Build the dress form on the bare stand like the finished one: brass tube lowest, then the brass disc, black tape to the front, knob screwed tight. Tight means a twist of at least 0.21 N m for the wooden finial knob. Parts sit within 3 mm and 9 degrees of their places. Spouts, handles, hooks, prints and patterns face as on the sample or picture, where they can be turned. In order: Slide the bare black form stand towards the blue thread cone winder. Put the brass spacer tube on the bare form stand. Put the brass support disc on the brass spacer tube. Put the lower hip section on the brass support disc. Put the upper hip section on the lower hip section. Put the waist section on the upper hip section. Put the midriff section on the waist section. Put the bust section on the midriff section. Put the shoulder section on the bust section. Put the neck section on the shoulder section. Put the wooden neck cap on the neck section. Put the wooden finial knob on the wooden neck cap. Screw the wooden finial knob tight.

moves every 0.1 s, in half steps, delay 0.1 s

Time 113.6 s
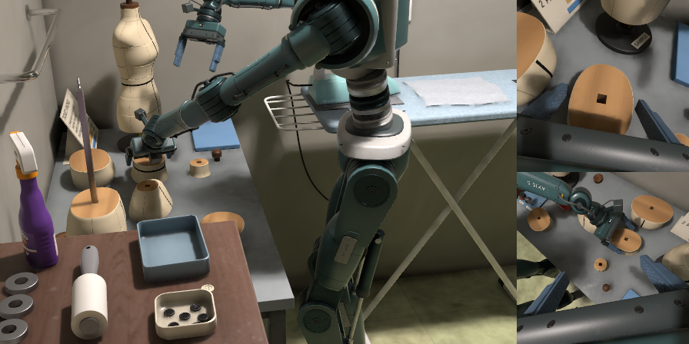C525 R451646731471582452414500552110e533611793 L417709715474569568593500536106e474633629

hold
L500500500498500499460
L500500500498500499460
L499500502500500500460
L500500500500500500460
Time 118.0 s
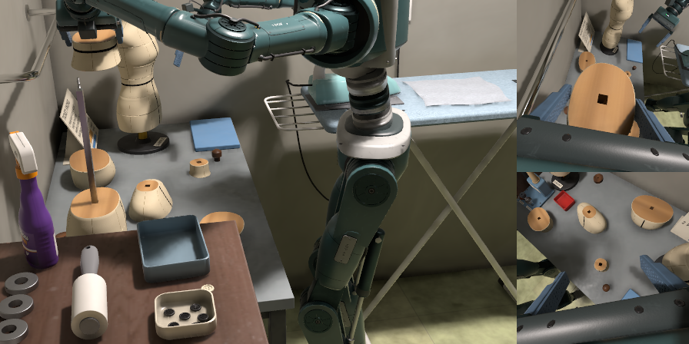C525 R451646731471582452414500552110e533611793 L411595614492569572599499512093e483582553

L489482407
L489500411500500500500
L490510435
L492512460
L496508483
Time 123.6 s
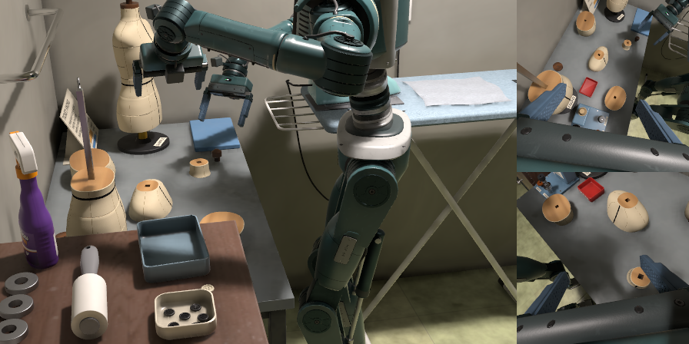C525 R469677705473576441409500542110e539627788 L453612590483577562596500527108e531586533

L587438518495514497500
L587440516492510498500
R500500500 L580446514492508498500
L560460509492506498500
L537476504
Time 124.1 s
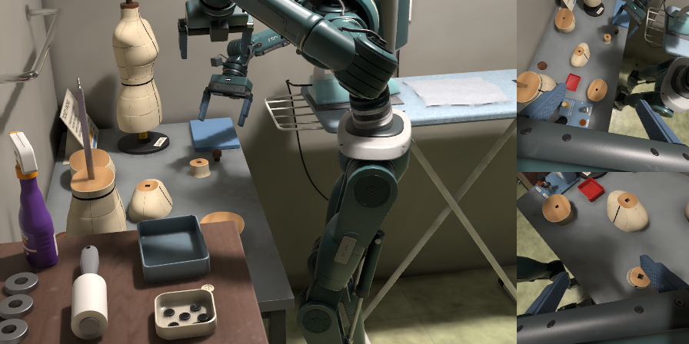C525 R469677705473576441409500542110e539627788 L476596595489581557598500519108e541587533

L517488503
hold
hold
L500500500
B500501501
L500500500498500499500 B501505509
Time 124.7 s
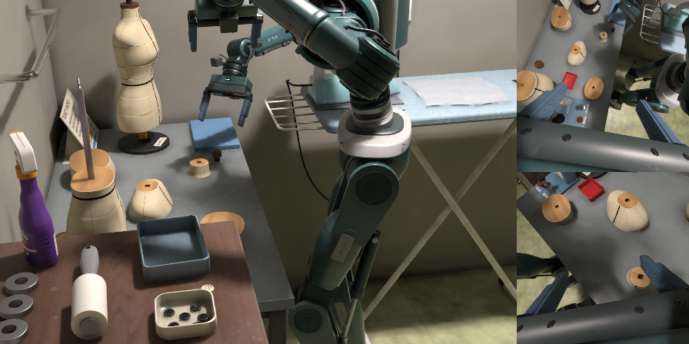C525 R469677705473576441409500542110e539627788 L479594595490582557598499518108e541587533

B502511523
B502519538
B503526550
B503530558
B503531561
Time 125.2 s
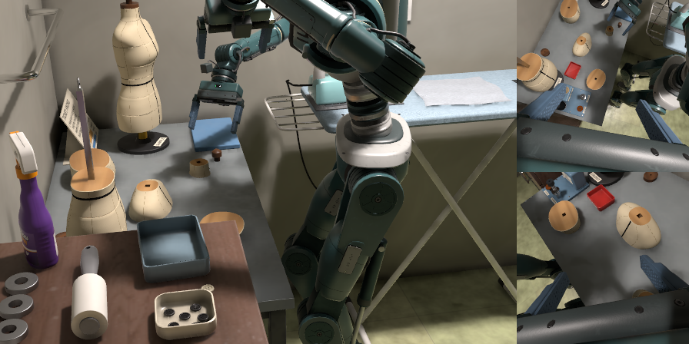C525 R463677688479576439405500532110e523627778 L485594580485582555596499528108e553587524

B503529559
L502500501 B503525552
B502520541
B501513526
B501505510
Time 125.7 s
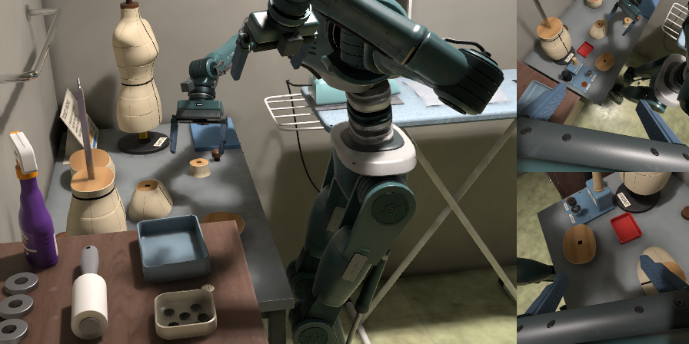C525 R457677652492576436401500512110e497627753 L500594551474582551588499547108e579587511

hold
hold
hold
hold
hold
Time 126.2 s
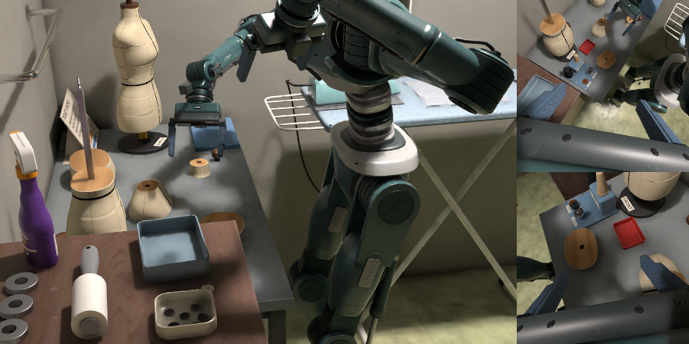C525 R456677650493576436401500510110e495627751 L502594550473582550587499549108e581587511

hold
R506508494
R514518485
R524532472498498499500
R532546463497498501500
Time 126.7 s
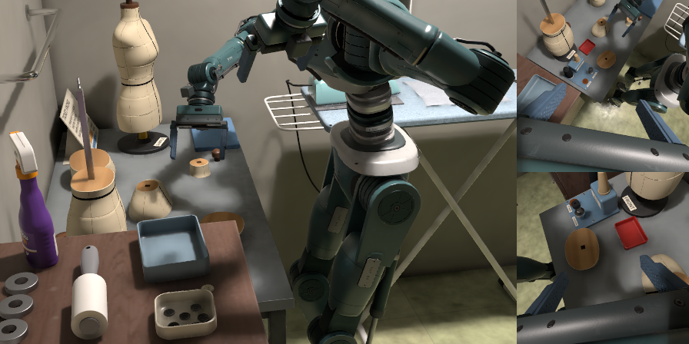C525 R458679648494576436400500510110e495628750 L502594549473582550587499549108e581587510

R539558456496498502500
R544560452494498501500
R543558453493498500500
R537550459493498500500
R526536469
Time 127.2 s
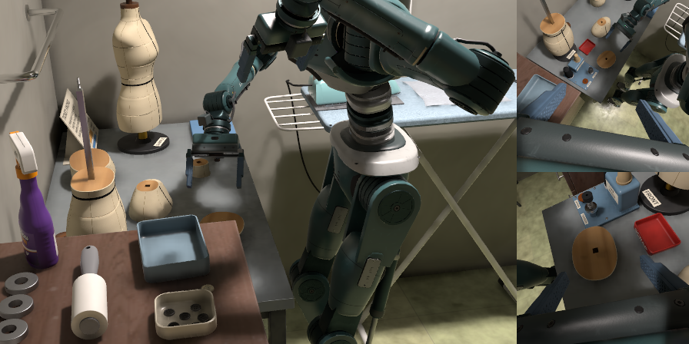C525 R469694636495573432400500508110e498640742 L502594549473582550587499549108e581587510

R516522482497500501500
R507510493
hold
R500500500
hold
R500502500
R500510496
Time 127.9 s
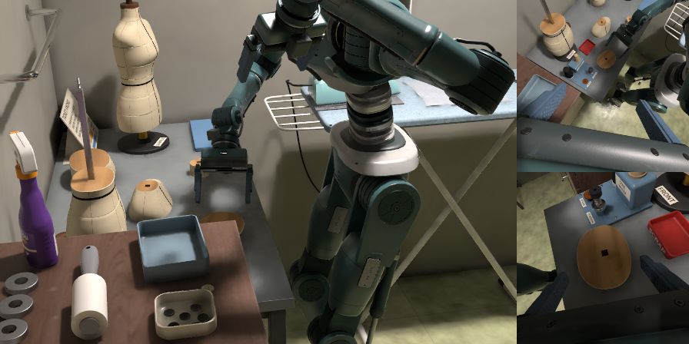C525 R473700631495571430400500507110e500644739 L502594549473582550587499549108e581587510

R499522490500498500500
R499538486
R497548482
R499542476
R498530473
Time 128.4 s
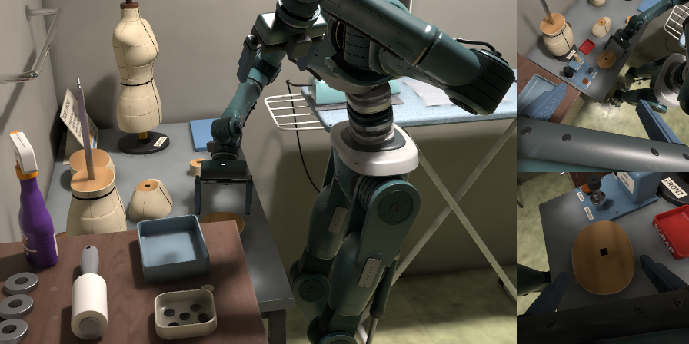C525 R472708628496571430400500506110e500647734 L502594549473582550587499549108e581587510

R498518473
R500508474
R499502476
R498500480
hold
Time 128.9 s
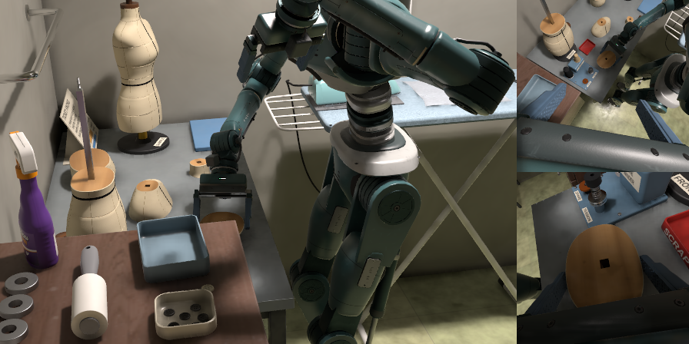C525 R472712621496571430400500506110e499651727 L502594549473582550587499549108e581587510

R499500497
hold
R501500498500500500460
R501498498500500500460
R500498500500500500460
R500500500500500500490
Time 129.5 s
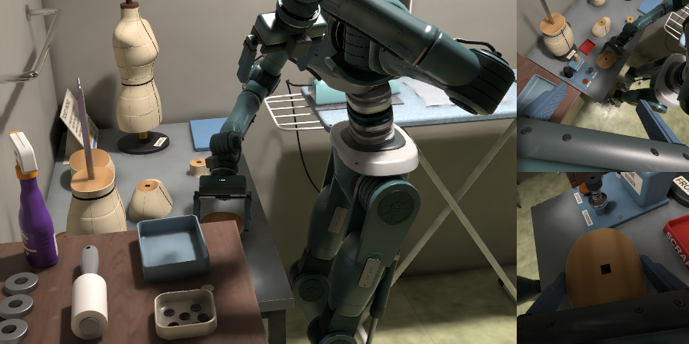C525 R472712619495572430400500506107e499652725 L502594549473582550587499549108e581587510

R500500500500500500490
R500500500498500499490
hold
hold
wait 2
R499486502
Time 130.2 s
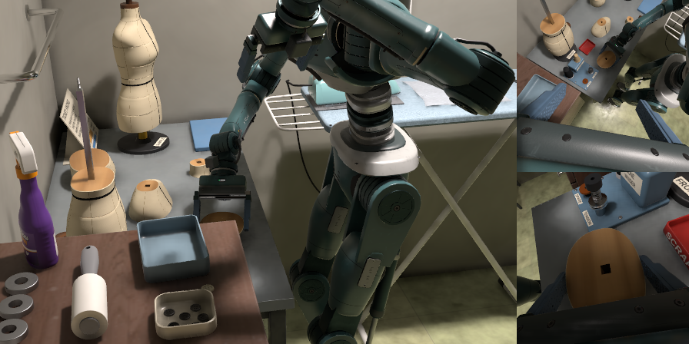C525 R472712619496571430400500506106e499652725 L502594549473582550587499549108e581587510

R499472502
R497460498
R493452496500498500500
R481436493500496500500e470480503
R473420490500494500500e458474500
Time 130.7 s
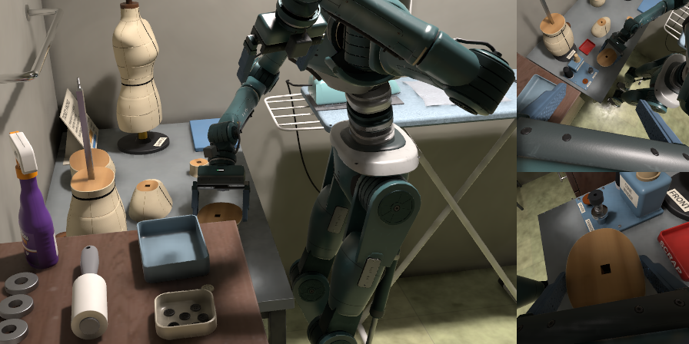C525 R471704619496571430400500506106e498650727 L502594549473582550587499549108e581587510

R468410487500494500500e455470496
R466406486500494500500
R466404486499492502500
R466404486500492500500
R464404485500492500500
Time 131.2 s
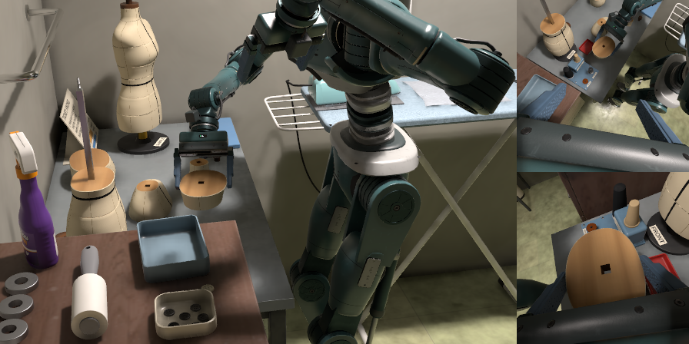C525 R462679616500571430400500500106e486642726 L502594549473582550587499549108e581587510

R464404485500492500500
R464406485500494500500
R463406484500494500500
R462406486500492500500
R463406484499492502500
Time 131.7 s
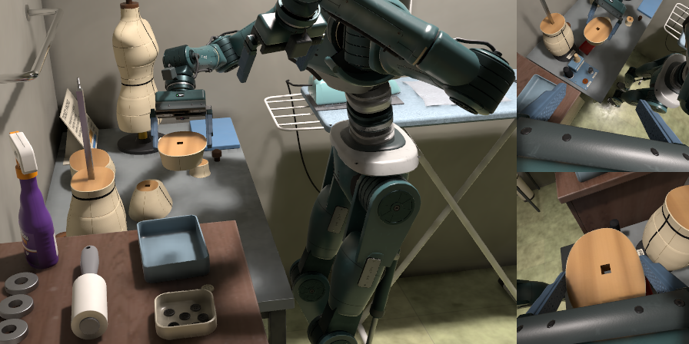C525 R452653612505572431400500493106e473631719 L502594549473582550587499549108e581587510

R461406483499492502500
R461408483500492500500
R460408480500492500500
R460408480500492500500
R459408479499492502500
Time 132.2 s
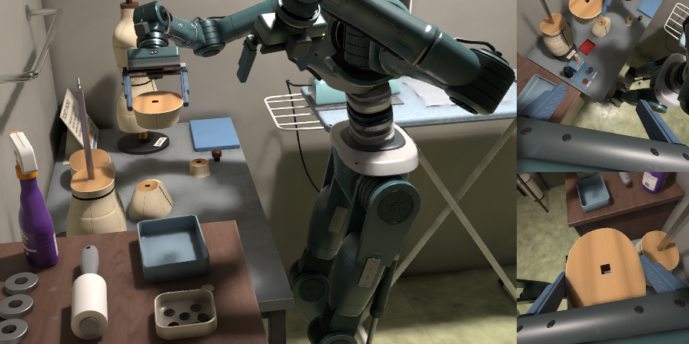C525 R441627607510572431401500485106e462617709 L502594549473582550587499549108e581587510

R458410477499492502500
R453412473500494500500
R448418470500496500500
R440426463
R433440456499504502500
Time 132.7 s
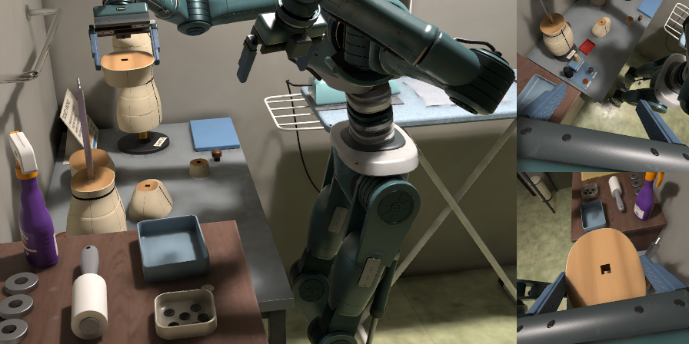C525 R428602600515572432402500478106e456598693 L502594549473582550587499549108e581587510

R430464454499510502500
R429488452499516502500
R441502462500516500500
R462510474502514501500
R480510487
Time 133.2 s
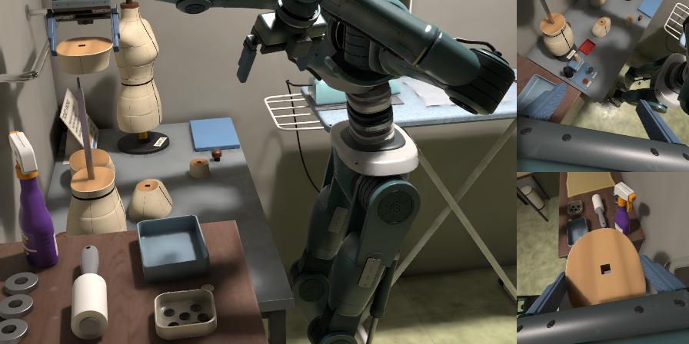C525 R411593588510572431401500486106e460580671 L502594549473582550587499549108e581587510

R490504496499504502500
hold
hold
R502510501498500499500
R502520501
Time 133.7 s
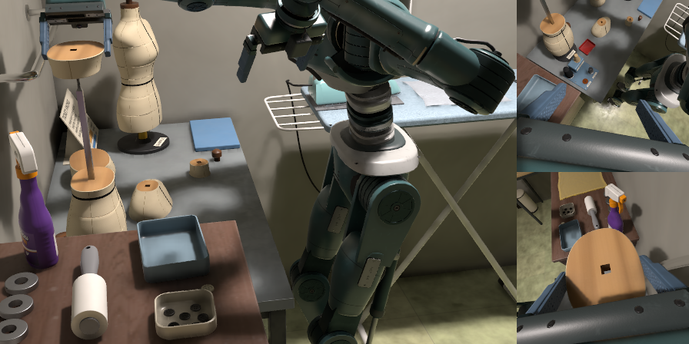C525 R408594587506572431401499490106e461579669 L502594549473582550587499549108e581587510

R500526500499500497500
R500528500
R501530498
R500532500
R499534502
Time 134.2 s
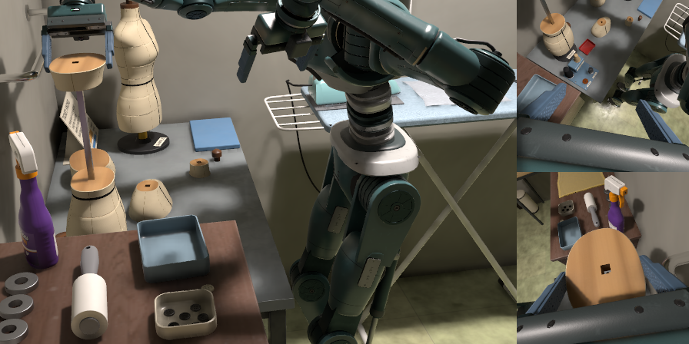C525 R409602587508571430401501490106e460585671 L502594549473582550587499549108e581587510

R499540502
R500556500
R500576500
R500586500
R500588500
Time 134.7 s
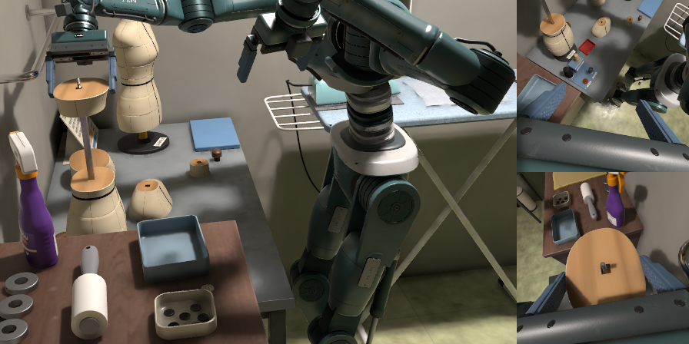C525 R409616587508571430401501490106e459595674 L502594549473582550587499549108e581587510

R500590500
R500590500
R502588501
R502582501
R500564500
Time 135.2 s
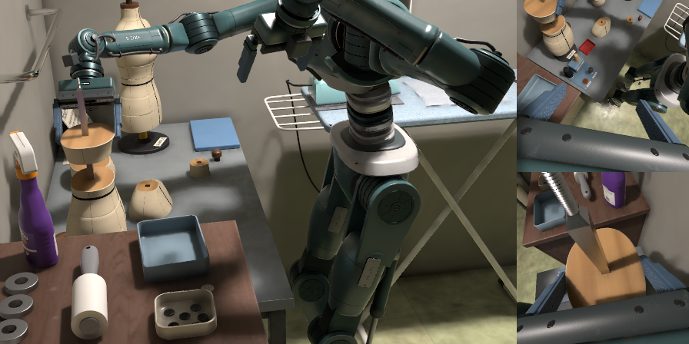C525 R409641587508571430401501490106e461608675 L502594549473582550587499549108e581587510

R500544500
R499530502
R500520500500500500510
R500510500
hold
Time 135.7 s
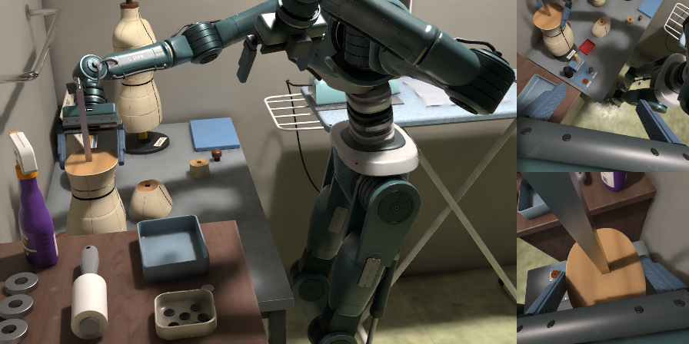C525 R409654587508571430401501489110e463612673 L502594549473582550587499549108e581587510

hold
R499490509 L489496507
R498478522 L474492519498498499500
R494460544 L453486534497494498500
R492444559e487500560 L436480547495494497500
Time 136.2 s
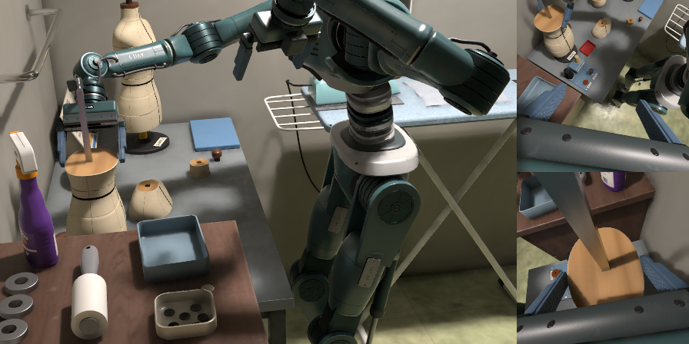C525 R409651589508571430401500489110e462612676 L499593551473582550587499549108e577586509

R492436566502500501500 L426478555491494495500
R495440562506498501500 L424478559488494493500
R501452552513496501500 L427478558488496493500
R508466545522494502500 L433480555488496493500e364478522
R513472541528494503500 L452486541489496495500
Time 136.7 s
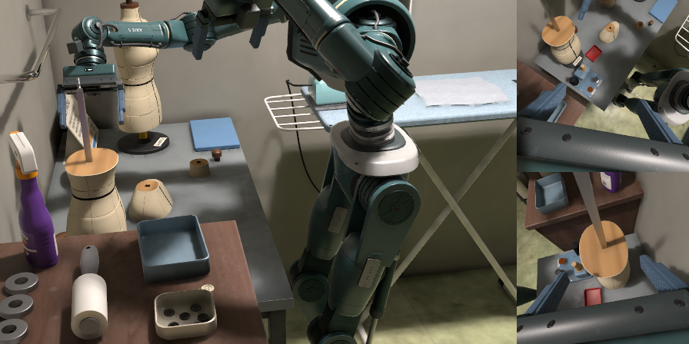C525 R408636605508575434401500489110e458609691 L480587566476588541584498554108e538585505

R518470544533496504500 L473490525492498498500
R525460555533502504500 L488496512
R525452570532508506500
R526454577530506504500
R524460576528502503500 L502500501
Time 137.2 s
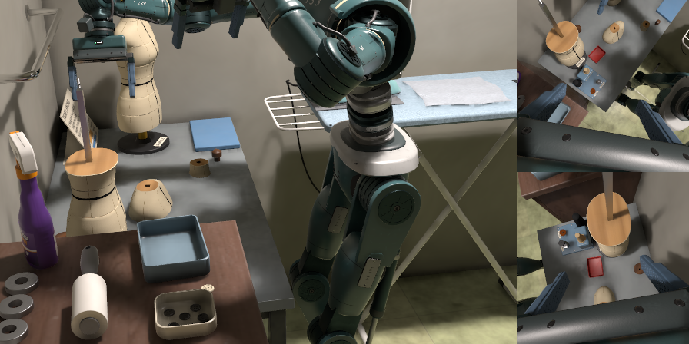C525 R413626620504591459401500489110e456598698 L472585573478591535583499555108e523581509

R517474557522500502500
R510486534514498499500
R505494515
R502498504503498499500
R500500500
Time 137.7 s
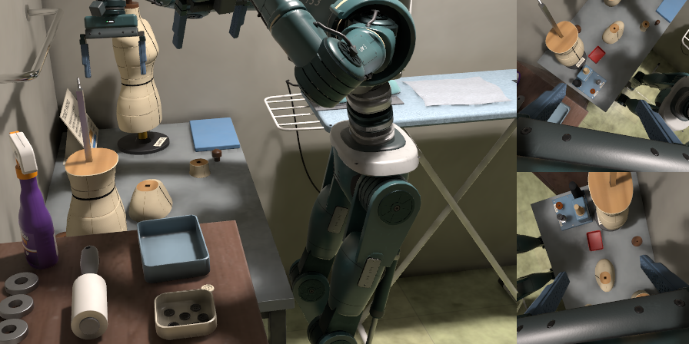C525 R417619633502597475401500490110e456592704 L472585573478591535583499555108e523581509

hold
hold
R500506500 L500506500
R500516500e500518500 L500514500e500514500
R500526500e500530500 L500524500e497526501
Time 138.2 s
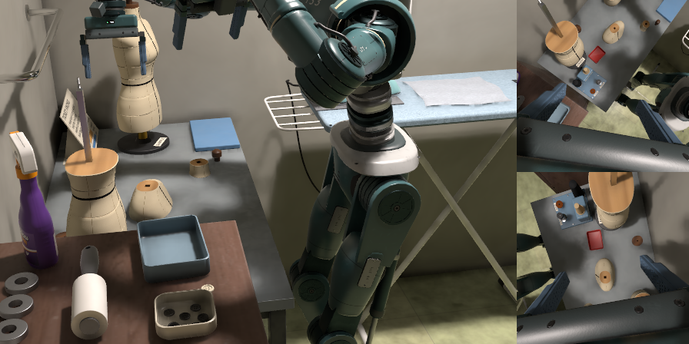C525 R417620633503597476401500489110e456592704 L472586573478591535583499555108e524582509

R500534500e500536500 L498534499e497534501
R498540499e501538503 L498542499e504536498
R500542500e501538503 L500542500e506536499
R500542500e501542503 L502542501e502540501
R500542500e500544500 L502544501e500544500
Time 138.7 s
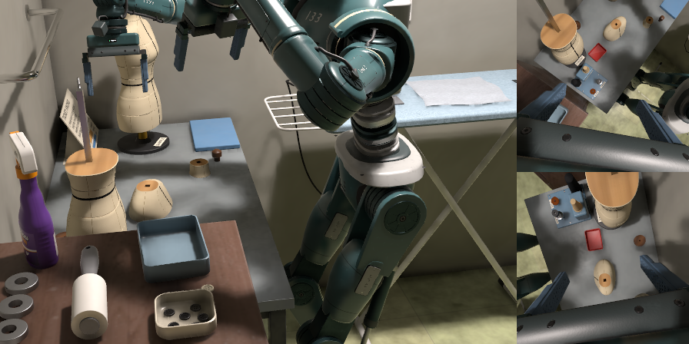C525 R417631633503597476401500489110e456602704 L472597573478591535583499555108e524591509

R500542500e500542500 L500542500e497544501
R500538500e500538500 L500536500e497538501
R500534500e500536500 L500534500e500534500
R500538500e500538500 L500538500e500536500
R500536500e500536500 L500536500e500536500
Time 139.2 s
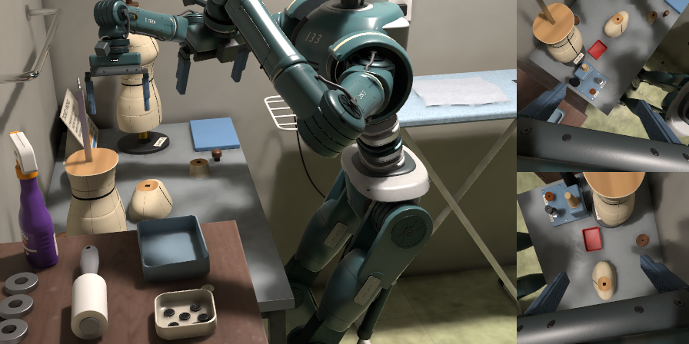C525 R417642633503597476401500489110e456613704 L472608573478591535583499555108e524602509

R501534498e500534500 L499534502e499534502
R500536500e500538500 L500536500e499538502
R500540500e500542500 L500542500e499542502
R500546500e500546500 L500546500e500546500
R500544500e500544500 L500544500e500544500
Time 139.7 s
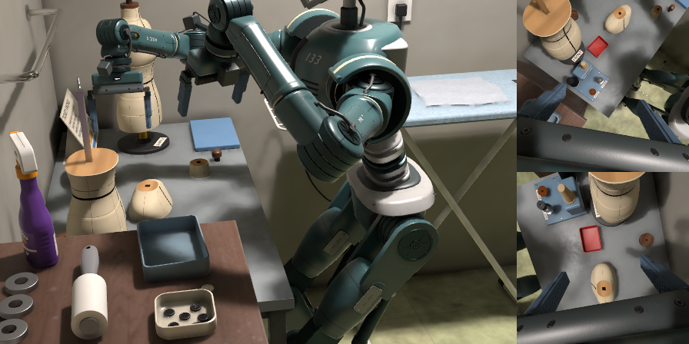C525 R417653633503597476401500489110e456624704 L472619573478591535583499555108e524613509

R500540500e500542500 L500540500e500542500
R500542500e500542500 L500540500e500542500
R500546500e499544502 L500544500e500544500
R500544500e500544500 L500546500e500544500
R500540500e500542500 L500542500e500542500
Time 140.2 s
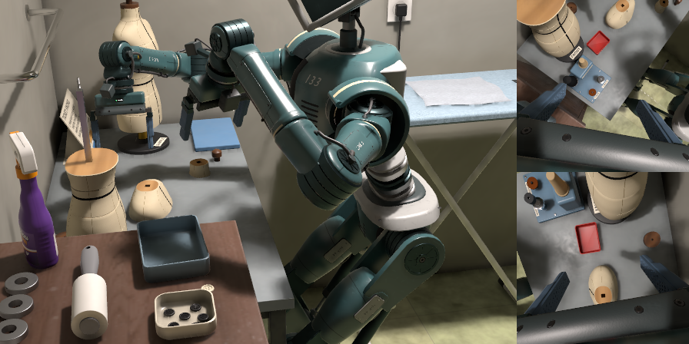C525 R417665633503597476401500489110e456636704 L472631573478591535583499555108e524625509

R500540500e500540500 L500538500e497542501
R500536500e500538500 L500534500e496538502
R500526500e498532499 L500528500e494534501
R500516500e500520500 L500518500e496522502
Re500506500
